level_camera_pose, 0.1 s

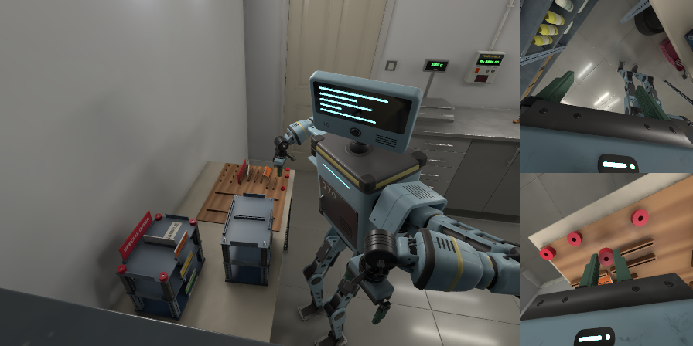R 120 961 1363, 0 100 0, -36 0 -93, 26. L 276 714 410, 0 100 0, -37 0 93, 110. Base. Camera 1032, 0 58 82, 100 0 0
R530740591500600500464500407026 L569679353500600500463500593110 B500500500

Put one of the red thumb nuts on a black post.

R523729587500600500468500405000
